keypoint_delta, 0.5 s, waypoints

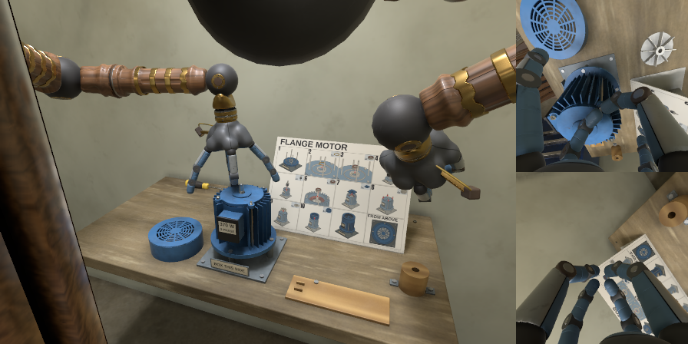R 358 281 628, 53 57 62, -84 27 47, 19, tips 0 -19 179, 19 0 178, 0 19 178, -20 0 178. L -76 377 808, 6 100 -6, -17 7 98, 4, tips 0 12 162, 121 0 174, 1 -12 163, -121 0 175. Base. Camera 569, -1 39 92, 100 2 0

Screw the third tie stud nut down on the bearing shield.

R500500500503499498496501502t500500500i500500500m500500500r500500500 L500503500500499495498499504t500478479i496500503m498533467r504500502 B500500500
